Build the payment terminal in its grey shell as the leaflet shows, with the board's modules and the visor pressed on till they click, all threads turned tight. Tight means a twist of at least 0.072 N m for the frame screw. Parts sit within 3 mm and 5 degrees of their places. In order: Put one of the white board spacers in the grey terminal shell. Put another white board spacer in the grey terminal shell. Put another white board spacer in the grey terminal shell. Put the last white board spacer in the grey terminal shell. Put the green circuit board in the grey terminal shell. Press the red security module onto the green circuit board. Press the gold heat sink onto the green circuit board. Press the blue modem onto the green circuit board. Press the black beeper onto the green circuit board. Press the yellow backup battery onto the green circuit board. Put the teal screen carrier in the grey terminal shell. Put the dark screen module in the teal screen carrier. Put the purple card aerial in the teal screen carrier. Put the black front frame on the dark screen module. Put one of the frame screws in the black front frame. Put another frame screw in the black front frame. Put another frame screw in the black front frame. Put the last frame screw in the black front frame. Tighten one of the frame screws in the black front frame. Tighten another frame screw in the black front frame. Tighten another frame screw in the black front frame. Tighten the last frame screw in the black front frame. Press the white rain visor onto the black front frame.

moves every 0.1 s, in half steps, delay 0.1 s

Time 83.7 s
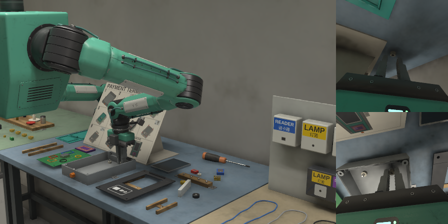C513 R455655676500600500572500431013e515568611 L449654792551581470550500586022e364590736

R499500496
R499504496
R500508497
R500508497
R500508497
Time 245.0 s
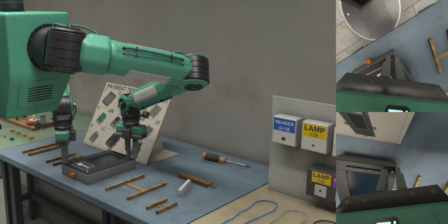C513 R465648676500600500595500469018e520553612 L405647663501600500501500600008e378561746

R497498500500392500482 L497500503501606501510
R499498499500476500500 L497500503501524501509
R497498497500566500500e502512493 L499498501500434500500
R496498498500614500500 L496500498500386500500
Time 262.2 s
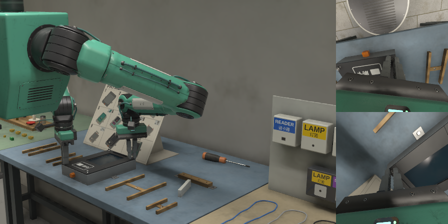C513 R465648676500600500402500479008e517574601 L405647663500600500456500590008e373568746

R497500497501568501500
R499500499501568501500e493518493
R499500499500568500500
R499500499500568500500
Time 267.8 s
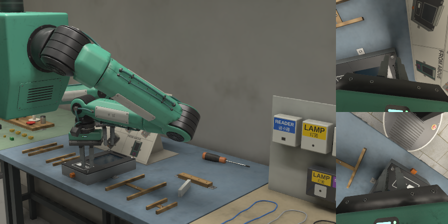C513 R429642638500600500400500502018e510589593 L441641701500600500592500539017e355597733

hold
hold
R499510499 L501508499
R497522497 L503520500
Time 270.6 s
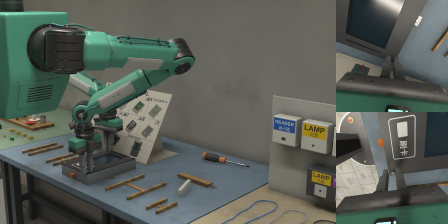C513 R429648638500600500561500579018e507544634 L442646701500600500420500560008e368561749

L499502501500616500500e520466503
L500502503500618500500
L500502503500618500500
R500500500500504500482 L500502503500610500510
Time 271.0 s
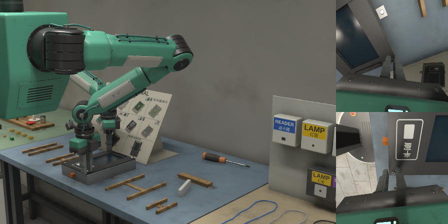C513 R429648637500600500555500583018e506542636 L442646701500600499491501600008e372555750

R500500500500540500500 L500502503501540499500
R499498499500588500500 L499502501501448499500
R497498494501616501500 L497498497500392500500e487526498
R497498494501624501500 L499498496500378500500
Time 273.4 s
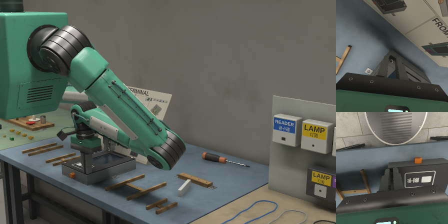C513 R428648638500600500429500570008e498606578 L442647701500600500599500483018e357591738

R502498496500624500500e493506493 L500500497501376499500
R502498496500620500500 L500504497501380499500
R503498494500586500500e472526474 L499504496501416499500
R503498494500538500500 L499502499500464500500
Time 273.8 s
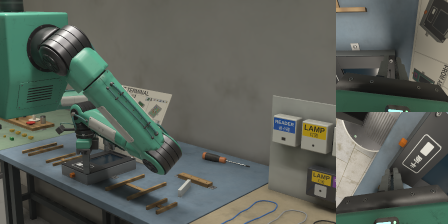C513 R428648638500600500507500600008e495609576 L442647701500600500577500564018e354601730

hold
L501502499
R500500497500500500500
hold
hold
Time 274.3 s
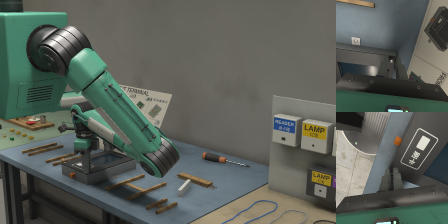C513 R428648638499600501516499599008e494610574 L441647701500600499572501570018e354603728

hold
R499500499500500500500
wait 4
R502498496499450499510 L501498499501550499482
R503498494499400499509 L501496499501600499500
R502498496499378499500 L500496497500622500500
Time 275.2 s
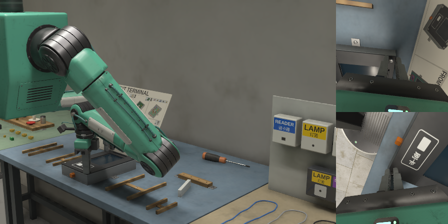C513 R428648638499600500503500600008e495609576 L442647701500600500580500560012e354601729

R499498499499374499500e552440555 L503496500500626500500e514448539
R499498499499376499500 L501496501500628500500
R500498500500376500500 L501496501500628500500
R499498499500376500500e537438553 L501496501500626500500
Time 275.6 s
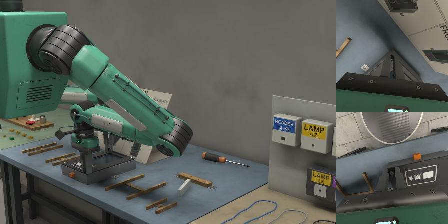C513 R428648638500600500424500565017e505597586 L441647701500600500597500476008e356592737

R499498499499376499500 L501496501500626500500
R499498499499376499500 L501496501500626500500e519452526
R499498499497378500500 L501496501500626500500
R499498499497378500500 L501496501501626501500
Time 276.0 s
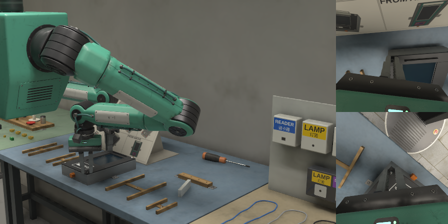C513 R428648638501600500402501480017e512585598 L442647701500600500542500409007e359584742

R499498499499376501500e514428561 L501496501501628501500
R499498499499378501500 L501496501500626500500
R500498500500376500500 L501496501500628500500e521454516
R497498500499374499500 L500496503500628500500
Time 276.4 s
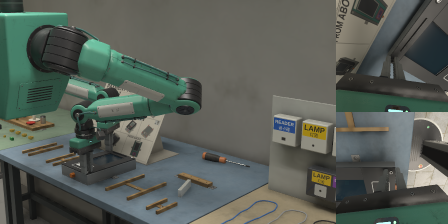C513 R429648637500600500454500411017e514571610 L442647701500600500455500411008e362576746

R499498499499376499500e490422568 L500496503501626501500
R499500499499376499500 L500496503501626501500
R499500499499378499500 L500496503500624500500
R497498497499376499500e470420567 L500496503500628500500e521460508
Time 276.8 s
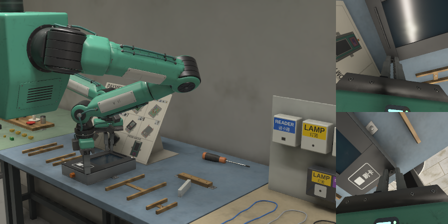C513 R429648638500600500541500409017e512555624 L442647701500600500402500480008e365568748

R499498499497376500500e474434552 L500496503501628501500
R499498499499376499500e482460531 L500496503501626501500
R499500499499378499500e497488508 L500496503501626501500
R500498497499376499500e499496501 L500496503501628501500
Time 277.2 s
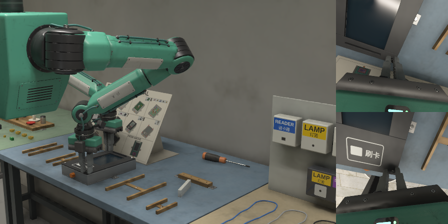C513 R429648638500600500597500475017e507543635 L442647701500600499423500564007e369561750

R499500499499378499500e506498497 L500496503500624500500
R499498499500376500500e488480514 L500496503500624500500
R499500499500392500483 L500496503501610501510
R497498500500476500500e510520482 L500496503503526500500
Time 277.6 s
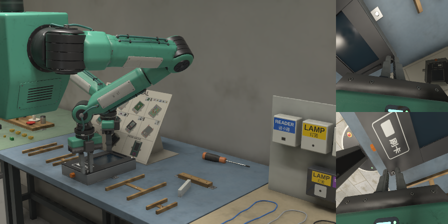C513 R429648637500600500579500561017e506541636 L442647701500600499503501600008e373554750

R496498498499568501500e555602410 L500498503501436499500
R496498496501616501500e558624390 L497500497500386500500
R496498496501626501500 L499498496500376500500
R496498496501628501500 L496498498501376499500
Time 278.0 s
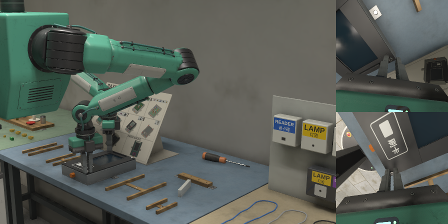C513 R429648638500600500591500542008e512554626 L442647701500600500480500598017e372555750

R496498496500628503500 L496498498501376499500e487530495
R496498496501628504500 L497498497501374499500
R496498496503628503500 L500498497501376499500
R496498496501628501500e496562440 L497500497500376500500
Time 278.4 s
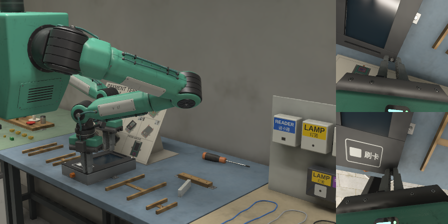C513 R429648638501600500589499455008e514570611 L442647701500600500411500545017e368562750

R496498496500628503500e492554447 L499498499500376500500
R496498496500628503500 L499498499501376499500
R496498496503626503500 L499498499501376499500e488532490
R496498496503628503500 L499500499501374499500
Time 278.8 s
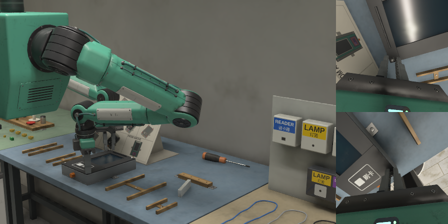C513 R429648638501600500520499402008e512582600 L442647701500600500409500459017e365570748

R496498496501628501500 L499498499500374500500
R496498496501628501500 L499500499500376500500
R496498496501626501500 L499498499501378499500e489534486
R497498497501626501500 L499498499501378499500
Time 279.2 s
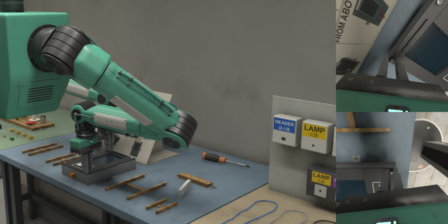C513 R429648638500600500435500424008e507595588 L442647701500600500476500403017e361577745

R497498497501628501500 L499498499501376499500
R499498496501628501500e470534465 L497500497500376500500e488540478
R499498496501628501500e488514484 L499498499500374500500
R499498496500628500500e495504494 L500498500501376499500
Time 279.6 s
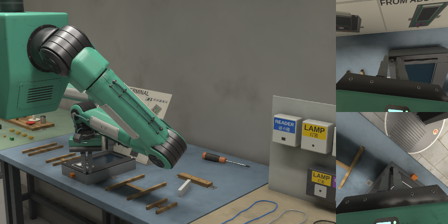C513 R429648638500600500400500503008e499606578 L442647701500600500561500421017e358585741

R500498497500628500500e499500499 L500500497501374499500
R500498497501626501500e501498499 L499498496501376499500
R500498497501626501500e500502497 L499498496501378499500
R502498496500626500500e496504496 L500498497501376499500
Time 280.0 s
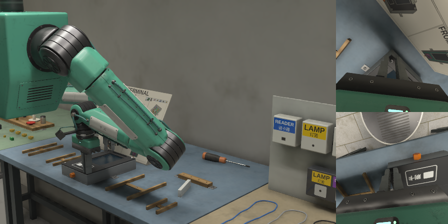C513 R428648638500600500440500580008e498606578 L442647701500600500600500498017e356594736

R500498494500608500510e486512488 L500498497501392499482
R500498494500526500509 L499500499500476500500
R500498497499434499500 L501498499500568500500
R501498501499388499500 L503498500500614500500
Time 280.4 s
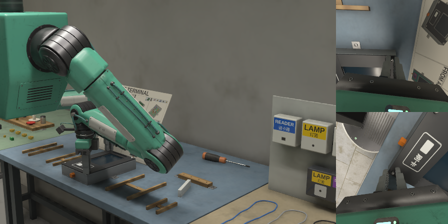C513 R428648637500600500498500600017e497607577 L441647701500600500582500557008e354600730

R501498501499378499500e548440554 L501498501500622500500e513452537
R499498499500378500500 L501498501500624500500
R499498499499378501500 L501500501500624500500
R499498499497376500500e535438555 L501500501500624500500e516456529
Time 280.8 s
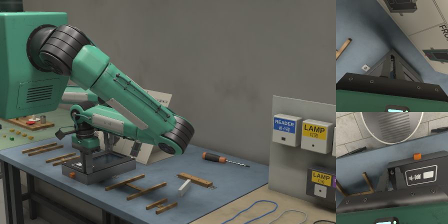C513 R429648638500600500424500565017e506596587 L441647701500600500597500475008e356592737

R500498500499374499500 L501500501500626500500
R500498500500376500500 L501500501500628500500
R499498499499378501500e520434556 L501500501500624500500
R499498499499376499500 L501500501500624500500
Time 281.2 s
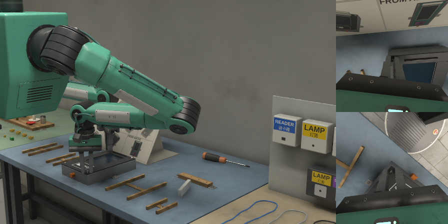C513 R429648638500600500402500480017e512584599 L442647701500600500541500409008e359583742

R497498500499378499500 L501500501500624500500e518456519
R499500499499376499500e505430561 L501500501500626500500
R499500499499378501500 L501500501500624500500
R499498499499376501500e497424561 L500500503500626500500
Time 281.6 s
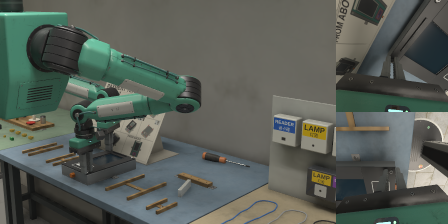C513 R428648638501600500454501411017e514569612 L442647701500600500454500411008e363574746

R499498499499376499500 L500498503500626500500
R499498499499376499500e481422567 L500498503500624500500
R497498500499376499500 L500498503500624500500
R497498500499376499500e467418570 L500498503500626500500
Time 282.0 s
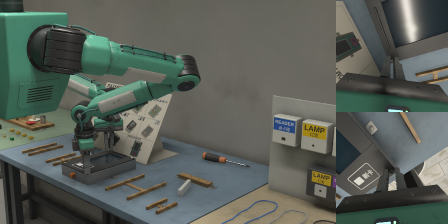C513 R429648637500600500541500409017e512554625 L442647701500600500402500480008e366567748

R499498499499378499500e473442547 L500498503500624500500
R499498499499378499500e490474518 L500498503500624500500
R500498497499376499500e497494503 L500498503500626500500
R500500497499378499500e500498500 L500498503501624499500
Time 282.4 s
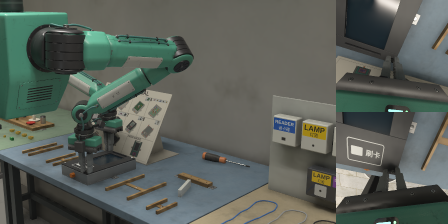C513 R429648638500600500597500476017e506543635 L442647701500600499424500565008e370560750

R499500499499376499500e499498501 L500498503500626500500
R499502499499376499500e499498501 L500498503500626500500
R499504499499384499500e488482517 L500498503500618500500
R499504499500426500500 L500498503501574499500
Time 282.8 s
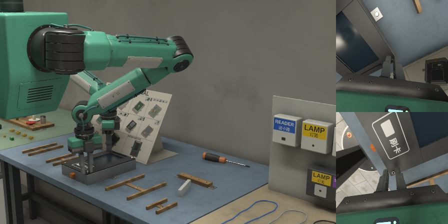C513 R429648637500600500580500561017e506542636 L442647701500600500504501600008e373553750

R500504500500472500500 L500498503501528499500
hold
hold
R499500501500550500483e533554453 L500498503501450499510
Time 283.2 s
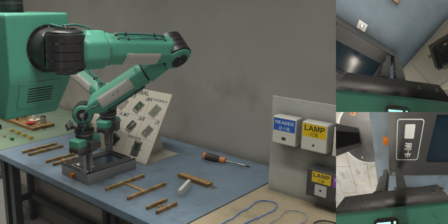C513 R429648637500600500555500583017e504539638 L442647701500600500536500593008e374551750

R500496503503600500500e553590417 L500498503501400499500
R499496493501626501500 L500498503503376500500
R499496493501628501500 L499498496500376500500e489526497
R496496493501626501500 L496498496501378499500
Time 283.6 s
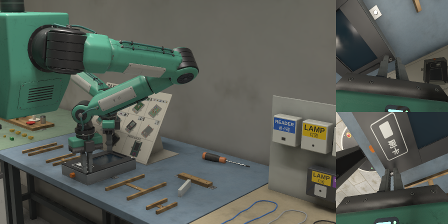C513 R429648638500600500591499541008e511553627 L442647702500600500479500598018e372555750

R496496493500626503500 L497498497501376499500
R496496493500628503500 L497498497501374499500
R495496491500626503500 L497498497501378499500
R493496493501624504500 L499498496500378500500e487532493
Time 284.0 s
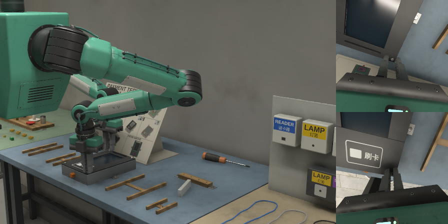C513 R429648638501600500589499454008e514569613 L442647702500600500411500545018e368562750

R493496493501624504500e493554446 L500500497500378500500
R493496493501626504500e489552450 L499500499501376499500
R492496494500628503500 L496500498501374499500
R493496496501626501500 L497498497501376499500
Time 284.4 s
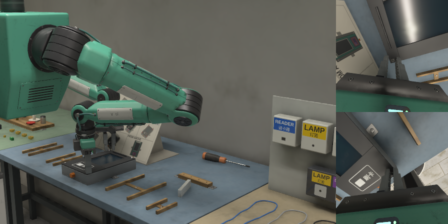C513 R430648638501600500519500402008e513581601 L442647701500600500409500458018e365569748

R493496496503626503500 L497498497500378500500e488534487
R492496497503626503500 L499498499500376500500
R493496498503624503500 L499498499501378499500
R494496500501626501500 L499500499501376499500e488538484
